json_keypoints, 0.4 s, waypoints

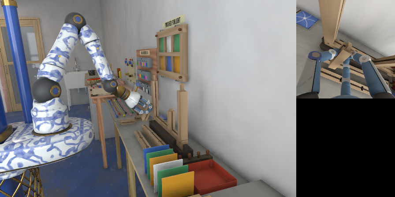R 528 110 958, 79 10 -61, 5 -99 -9, 10, tips 0 -25 145, 4 5 146, -5 4 146. Base. Camera 231 -914 1263, 27 94 -22, 96 -29 -4
{"arm": {"points": [433.6, 97.9, 1031.4, 527.1, 124.6, 959.5, 528.7, 95.2, 956.7], "thumb": [0.0, -25.1, 145.2], "index": [4.4, 5.0, 145.7], "middle": [-5.0, 4.5, 146.4]}, "base": [0.0, 0.0, 0.000]}

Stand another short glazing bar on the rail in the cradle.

{"arm": {"points": [460.1, 55.6, 1032.5, 571.9, 83.1, 990.5, 572.7, 32.6, 989.9], "thumb": [0.0, 5.5, 128.6], "index": [-27.5, -15.6, 111.3], "middle": [28.7, -16.4, 111.6]}, "base": [0.0, -0.2, 0.000]}
